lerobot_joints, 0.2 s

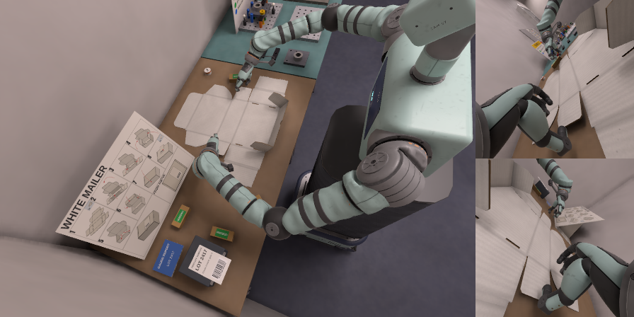R joints 51 50 -55 72 127 -49 -56, 566 -185 36, 18 20 -96, 31 92 25, 30, tips 13 10 91, 13 68 92, 5 37 62. L joints 41 34 -29 74 102 -66 -40, 565 135 36, 18 -21 -96, -31 92 -26, 30, tips 13 -10 91, 13 -68 92, 5 -36 63. Torso joints 305. Base. Camera 228 515 896, 25 -38 -89, -93 -34 -12
{"right_j1.pos": 51.1, "right_j2.pos": 50.4, "right_j3.pos": -54.8, "right_j4.pos": 72.4, "right_j5.pos": 127.5, "right_j6.pos": -49.0, "right_j7.pos": -56.1, "right_grip.pos": 37, "right_thumb_x.pos": 12.9, "right_thumb_y.pos": 10.1, "right_thumb_z.pos": 90.9, "right_index_x.pos": 12.9, "right_index_y.pos": 68.4, "right_index_z.pos": 91.7, "right_middle_x.pos": 5.3, "right_middle_y.pos": 36.6, "right_middle_z.pos": 62.5, "left_j1.pos": 41.2, "left_j2.pos": 33.7, "left_j3.pos": -28.5, "left_j4.pos": 73.8, "left_j5.pos": 101.8, "left_j6.pos": -66.1, "left_j7.pos": -40.2, "left_grip.pos": 37, "left_thumb_x.pos": 12.7, "left_thumb_y.pos": -10.3, "left_thumb_z.pos": 90.8, "left_index_x.pos": 12.8, "left_index_y.pos": -68.4, "left_index_z.pos": 91.7, "left_middle_x.pos": 5.0, "left_middle_y.pos": -36.3, "left_middle_z.pos": 62.7, "t1.pos": 305.2, "forward.pos": 0.0, "left.pos": 0.0, "turn_left.pos": 0.0}

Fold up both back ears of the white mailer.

{"right_j1.pos": 51.7, "right_j2.pos": 50.9, "right_j3.pos": -56.0, "right_j4.pos": 71.4, "right_j5.pos": 126.8, "right_j6.pos": -50.4, "right_j7.pos": -54.7, "right_grip.pos": 37, "right_thumb_x.pos": 12.7, "right_thumb_y.pos": 10.0, "right_thumb_z.pos": 90.9, "right_index_x.pos": 12.6, "right_index_y.pos": 68.6, "right_index_z.pos": 92.4, "right_middle_x.pos": 5.3, "right_middle_y.pos": 36.7, "right_middle_z.pos": 63.2, "left_j1.pos": 41.9, "left_j2.pos": 34.2, "left_j3.pos": -29.7, "left_j4.pos": 73.1, "left_j5.pos": 100.7, "left_j6.pos": -66.9, "left_j7.pos": -38.6, "left_grip.pos": 37, "left_thumb_x.pos": 13.4, "left_thumb_y.pos": -10.8, "left_thumb_z.pos": 90.6, "left_index_x.pos": 12.6, "left_index_y.pos": -68.5, "left_index_z.pos": 91.6, "left_middle_x.pos": 5.0, "left_middle_y.pos": -36.9, "left_middle_z.pos": 63.1, "t1.pos": 305.2, "forward.pos": 0.0, "left.pos": 0.0, "turn_left.pos": 0.0}
